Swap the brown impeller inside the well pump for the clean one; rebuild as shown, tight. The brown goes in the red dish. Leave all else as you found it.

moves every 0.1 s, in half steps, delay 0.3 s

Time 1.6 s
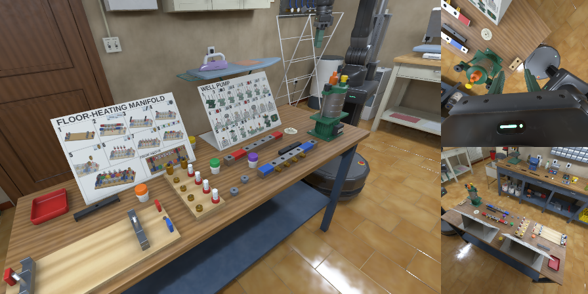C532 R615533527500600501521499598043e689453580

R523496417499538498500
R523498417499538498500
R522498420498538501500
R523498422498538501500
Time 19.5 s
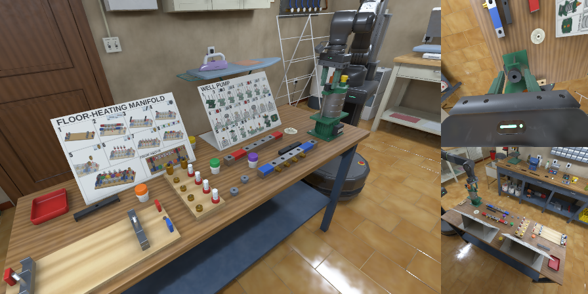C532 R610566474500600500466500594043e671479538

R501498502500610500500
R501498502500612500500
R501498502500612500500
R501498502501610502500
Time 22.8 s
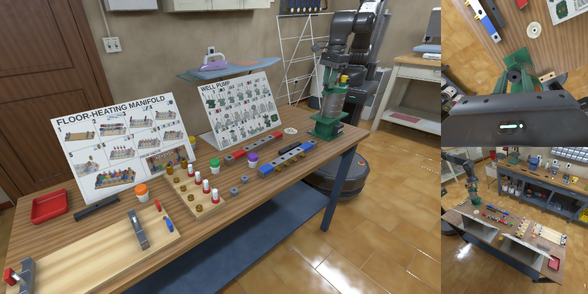C532 R610566474500600500471500596029e671478538

R501498504500390500500
R501498504500388500500
R501498504500388500500
R501498504500390500500
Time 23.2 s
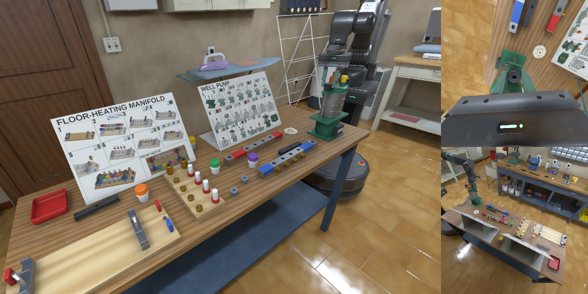C532 R610566474500600500415500552029e671478538

R501498504500390500500
R501498504500390500500
R501498504500390500500
R501498504500388500500
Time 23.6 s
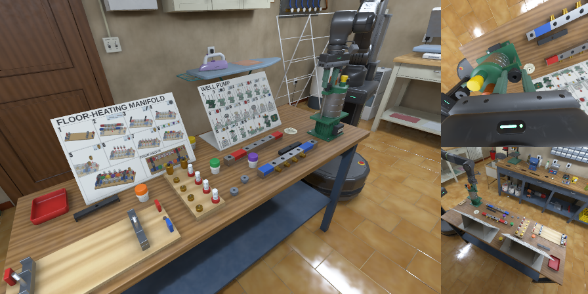C532 R610566474500600500408500462029e671478538

R501498504500388500500
R501498502500390500500
R501498502500390500500
R501498502500390500500
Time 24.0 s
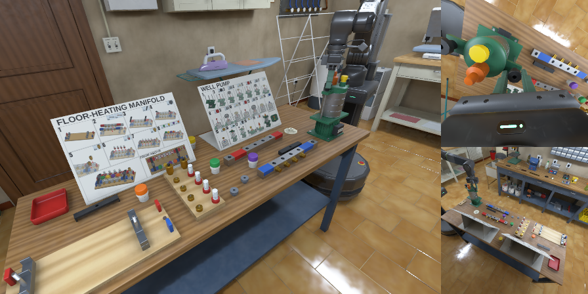C532 R610566474500600500467500406029e671478538

R501498502500390500500
R501498502500414500500
R501498502500458500500
hold
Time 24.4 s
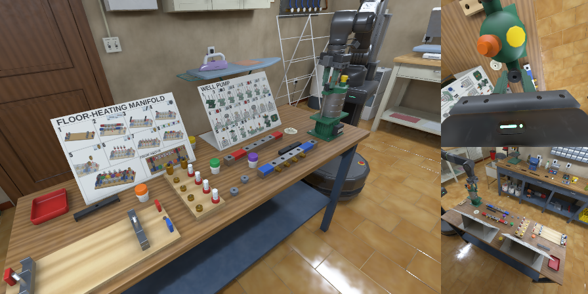C532 R610566474500600500547500412029e671479538

hold
R501498502500500500514
hold
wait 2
R501498504500508500500
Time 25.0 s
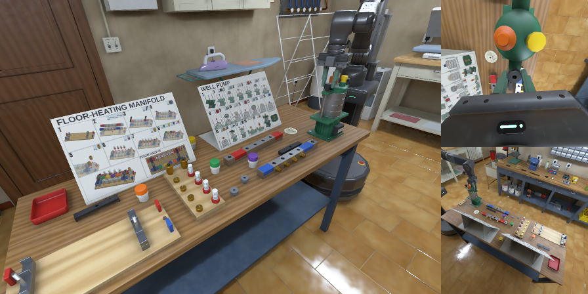C532 R610566474500600500570500429029e671479538

R501498504500546500500
R501498502500588500500
R501498502500606500500
R501500502500610500500
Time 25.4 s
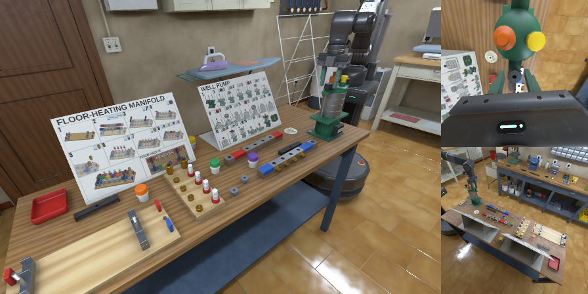C532 R610566474500600500569500427043e671478538

R501500502500610500500
R501498502500610500500
R501498502500610500500
R503498503500612500500
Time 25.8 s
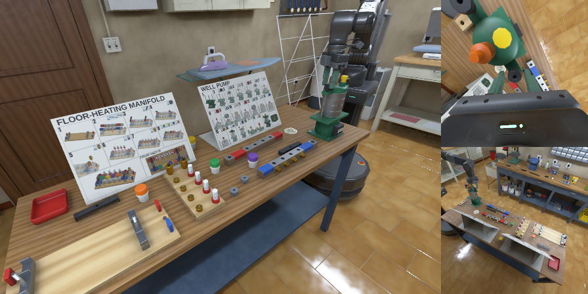C532 R610566474500600500503500400043e671479538

R503498503500612500500
R501498502500610500500
R501498502500610500500
R501498502500610500500
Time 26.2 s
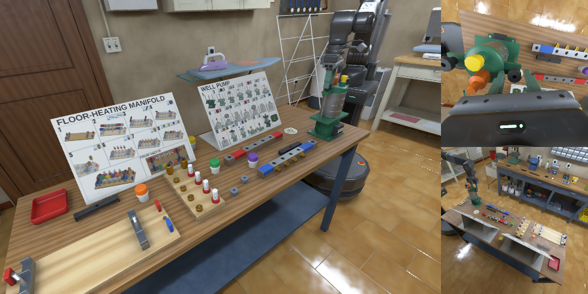C532 R610566474500600500428500431043e671478538

R501498502500610500500
R501498502500610500500
R501498502500612500500
R501498502500612500500
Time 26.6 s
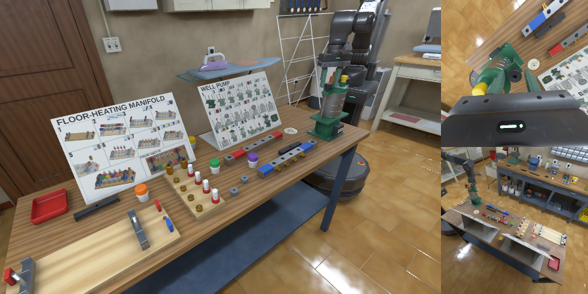C532 R611566474500600500400500497043e671478538

R501498502500610500500
R501500502500610500500
R501500502500610500500
R501498502500610500500
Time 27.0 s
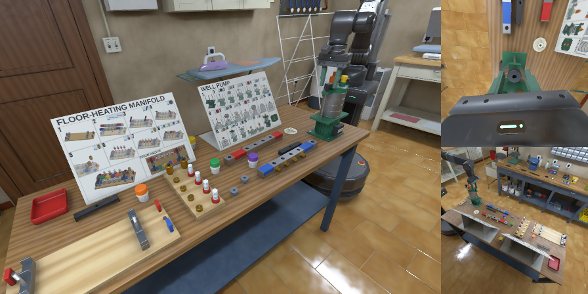C532 R610566474500600500439500579043e671478538

R501498502500610500500
R501498502498612501500
R501498502498612501500
R501498504500610500500
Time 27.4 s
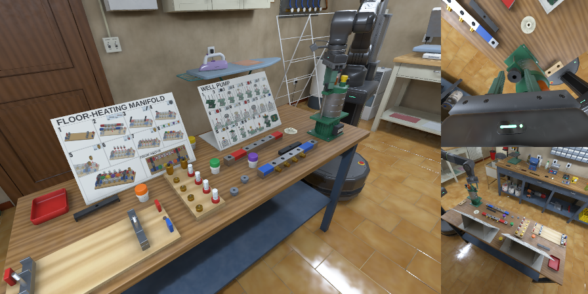C532 R610566474500600500517500599043e671479538

R501498502500610500500
R501498502500610500500
R501498502500610500500
R501498502500604500500
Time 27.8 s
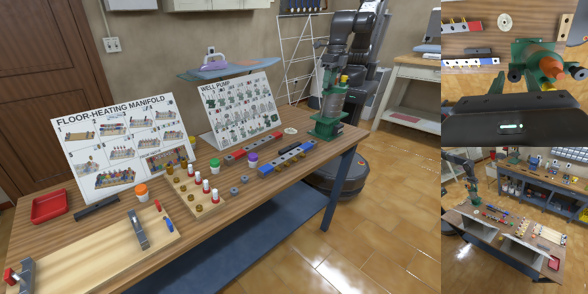C532 R610566474500600500578500562043e671478538

R501498502500564500500
R501500504500522500500
hold
R501498502498500501460
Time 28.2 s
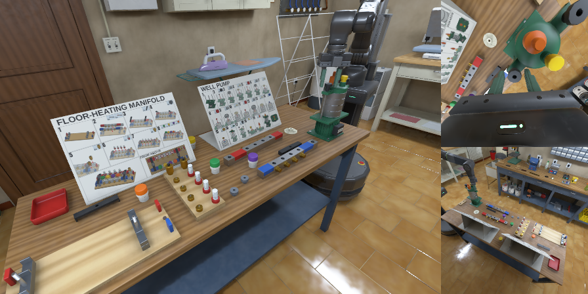C532 R610566474500600500597500475043e671479538

R503498501498500501460
R501498502500500500460
hold
R501498502500500500468
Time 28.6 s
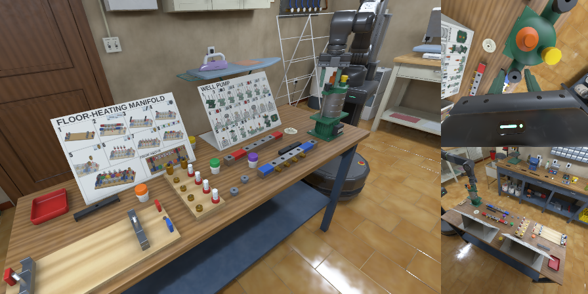C532 R610566474500600500594500466043e671478538

hold
R501498502500492500500
R501498502500454500500
R501498502500412500500
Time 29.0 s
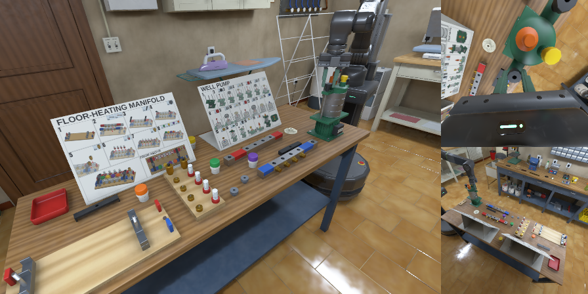C532 R610566474500600500594500466027e671478538

R501498502500392500500
R503498501500390500500
R503498501500390500500
R503498501500390500500
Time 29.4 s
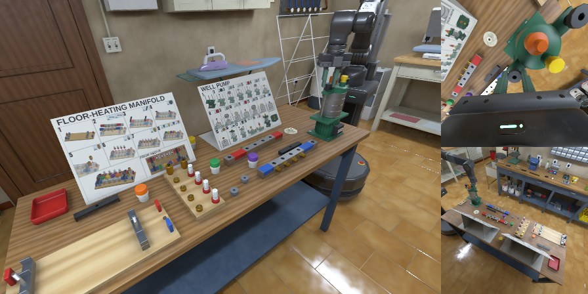C532 R610566474500600500599500489027e671478538

R503498501500388500500
R503498501500388500500
R503498501500390500500
R503498501500390500500
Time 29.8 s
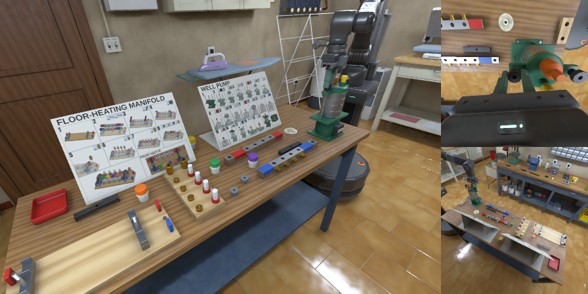C532 R610566474500600500568500573027e671479538

R503498503499388498500
R503498503499388498500
R503498503500390500500
R503498503500390500500
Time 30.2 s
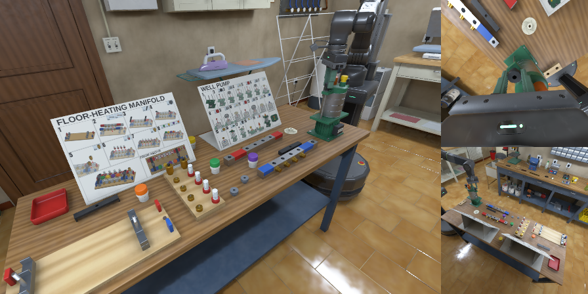C532 R610566474500600500502500600027e671479538

R503498503499390498500
R503498503499390498500
R503498503500388500500
R501498504500388500500
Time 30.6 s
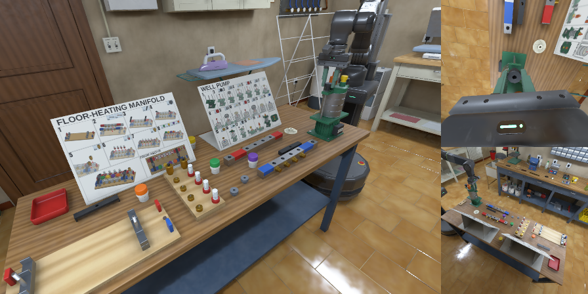C532 R610566474500600500420500560027e671478538

R501498504502390499500
R501498504502390499500
R501498504500388500500
R501498504500388500500
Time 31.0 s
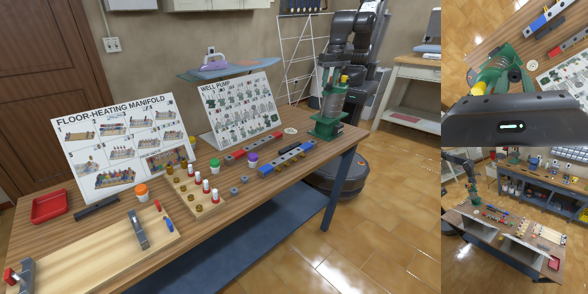C532 R610566474500600500402500481027e671478538

R501498504502390499500
R501498504500390500500
R501498502500390500500
R501498502500390500500
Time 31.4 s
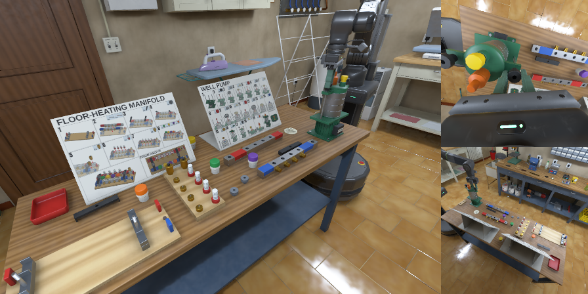C532 R610565474500600500448500415027e671478538

R501498502500388500500
R501498502500396500500
R501498502500436500500
R501498502500478500500
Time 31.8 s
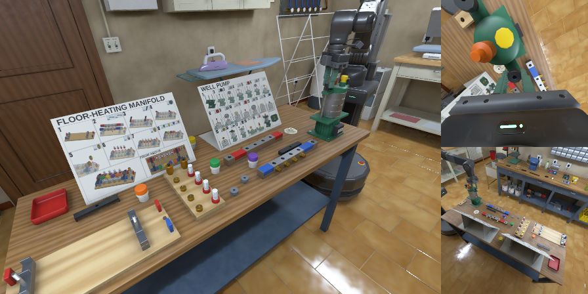C532 R610565474500600500528500404027e671478538

R501498502500496500500
hold
R501498502500500500516
hold
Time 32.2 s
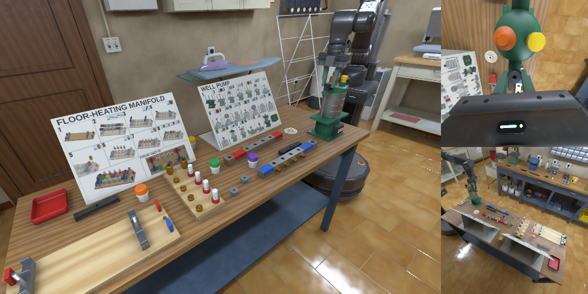C532 R610565474500600500570500429027e671478538

hold
hold
hold
hold
R501498502500508500500
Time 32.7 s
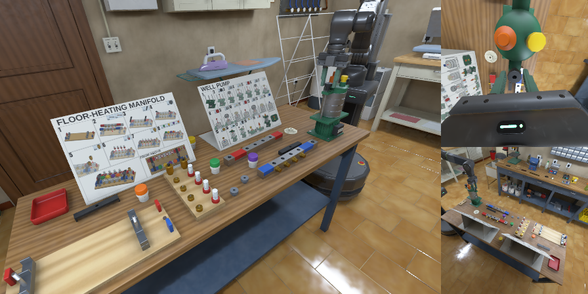C532 R610565474500600500570500429043e671478538

R501498502500546500500
R501498504500588500500
R501498504500606500500
R501498502500610500500
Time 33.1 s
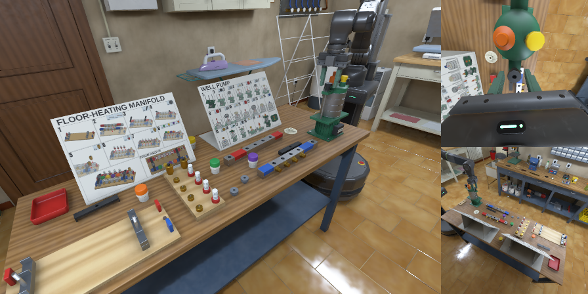C532 R610565474500600500565500424043e671478538

R501498502500612500500
R501500502500612500500
R501498502500610500500
R501498502500610500500
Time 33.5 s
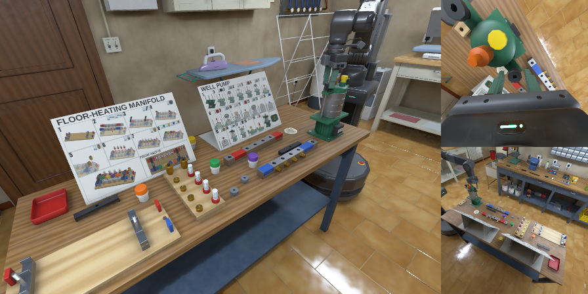C532 R610565474500600500492500400043e671478538

R501498502500610500500
R503498501500610500500
R503498501500610500500
R501498502500610500500
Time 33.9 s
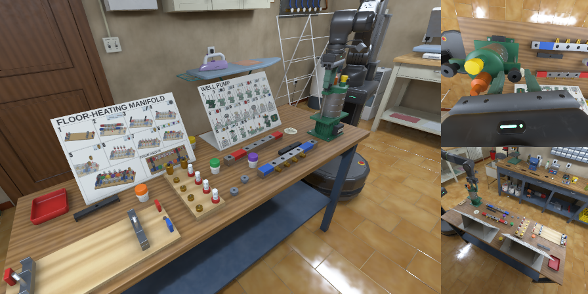C532 R610565474500600500421500439043e671478538

R501498502500612500500
R501500502500612500500
R501500504500610500500
R501498504500610500500
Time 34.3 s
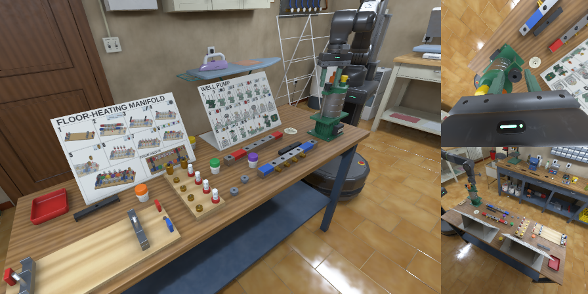C532 R610565474500600500400500507043e671478538

R501498502500610500500
R501498502500610500500
R501498502500610500500
R501498502498612501500
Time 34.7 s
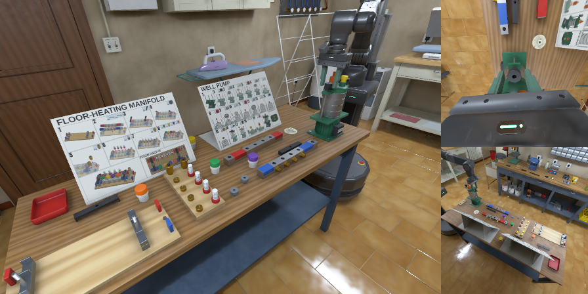C532 R610565474500600500447500585043e671478538

R501498502498612501500
R501498502500610500500
R501498502500610500500
R501500502500610500500
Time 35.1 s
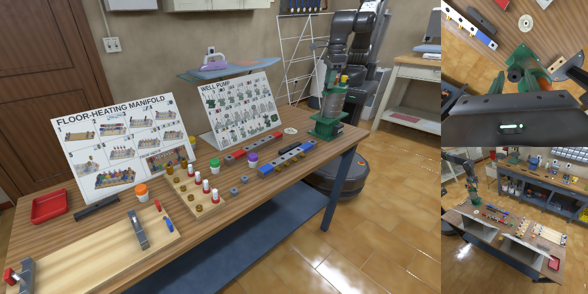C532 R610565474500600500527500596043e671478538

R501498502498610501500
R501498502498610501500
R501498504500612500500
R501498502500604500500
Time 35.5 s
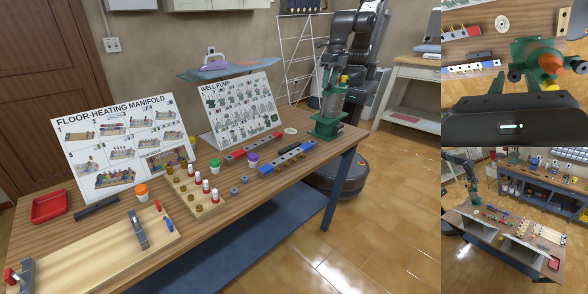C532 R610565474500600500584500554043e671478538

R501498502500564500500
R501498502500522500500
hold
R501498502500500500460
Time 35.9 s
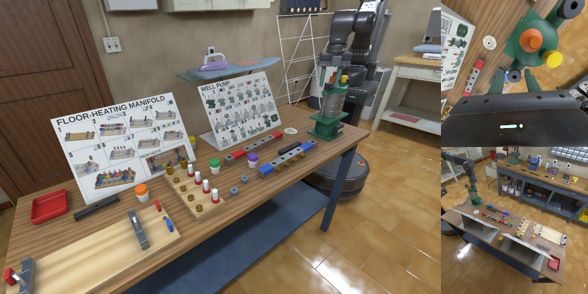C532 R610565474500600500597500475043e671478538

R503498501500500500460
R503500501500500500460
R501500504500498500463
hold
R501500504500500500500
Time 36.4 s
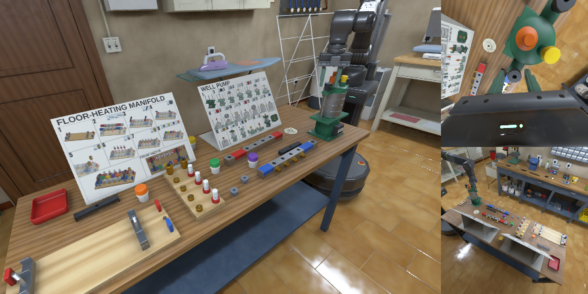C532 R610565474500600500594500466037e671478538

R501500504500494500500
R501500504500454500500
R501500504500412500500
R501500504500392500500
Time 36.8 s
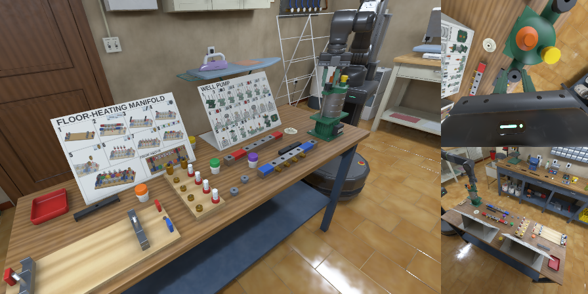C532 R610565474500600500594500466028e671478538

R501500504500388500500
R501500504500388500500
R501500502500388500500
R501500502500388500500
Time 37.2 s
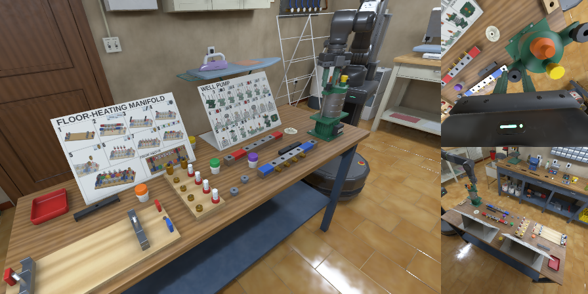C532 R610565474500600500598500519028e671478538

R501500502500388500500
R501500502500390500500
R501500502500390500500
R501500502500388500500
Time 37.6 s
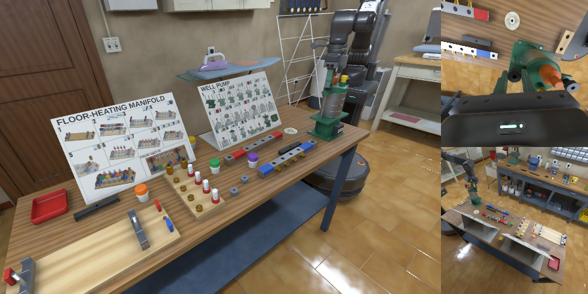C532 R610565474500600500551500586028e671478538

R501500502500388500500
R501500502500390500500
R501500502500390500500
R501500502500390500500
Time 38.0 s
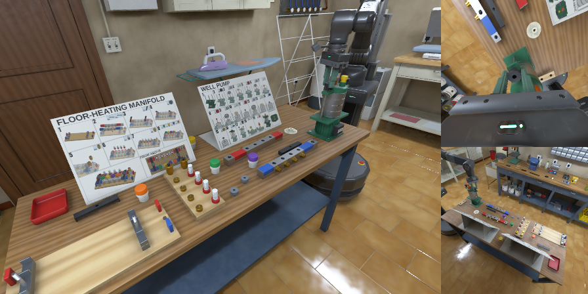C532 R610565474500600500481500598028e671478538

R501500502500388500500
R501500502500388500500
R501500502500390500500
R501500502500390500500
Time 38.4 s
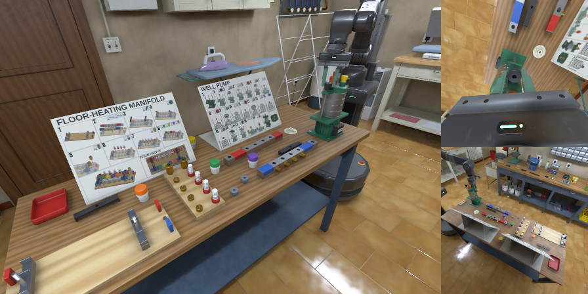C532 R610565474500600500410500543028e671478538

R501500502500390500500
R501500502500390500500
R503500501500388500500
R503500501500388500500
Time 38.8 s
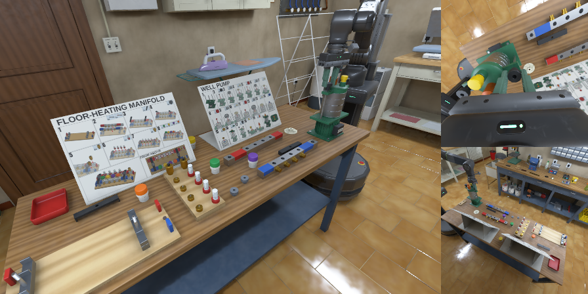C532 R610565474500600500408500462028e671478538

R503500501500390500500
R501500504500390500500
R501500504500388500500
R501500504500388500500
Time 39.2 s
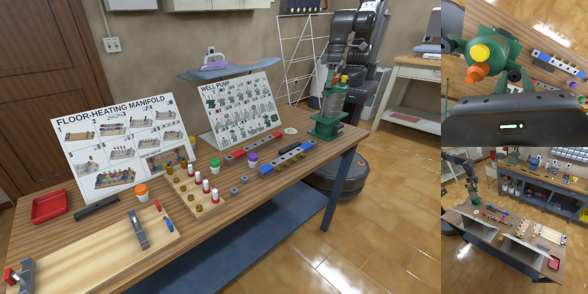C532 R610565474500600500467500406028e671478538

R503500503500398500500
R503500503500436500500
R503500503500476500500
hold
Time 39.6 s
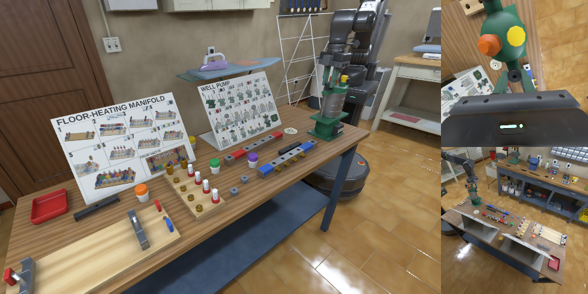C532 R610565474500600500548500412028e671478538

hold
R501500504500502500515
hold
hold
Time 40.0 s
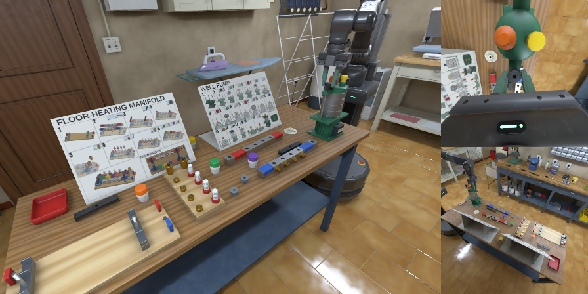C532 R610565474500600500571500429028e671478538

hold
R501498502
hold
R501498502500508500500
R501498502500546500500
R501498502500586500500
